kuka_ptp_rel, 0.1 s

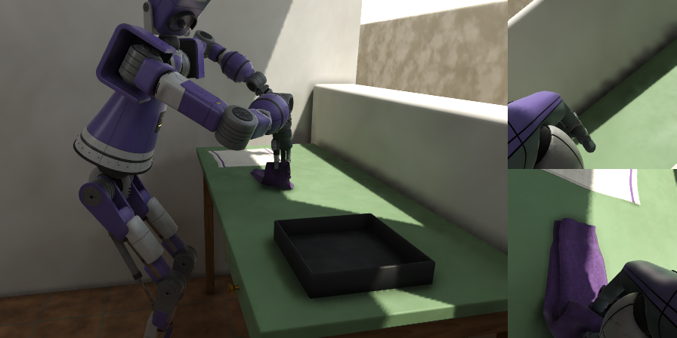R joints 84 16 -72 96 61 -88 -10, 438 26 869, -3 -42 -91, 15 90 -42, 5, tips 17 40 123, 21 60 125, 4 61 125, -13 56 122. L joints 26 108 -30 113 57 -27 59, 440 464 941, 3 1 -100, -98 -21 -3, 23, tips 15 -20 124, 15 -73 125, 6 -43 74, -10 -41 66. Torso joints 439. Base. Camera 461 -1277 1230, -8 96 -27, 100 8 1

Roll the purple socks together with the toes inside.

R: PTP_REL {A1 1.16, A2 -2.64, A3 -1.41, A4 -3.16, A5 0.48, A6 -1.74, A7 -2.33}
R: GRIP(0.0)
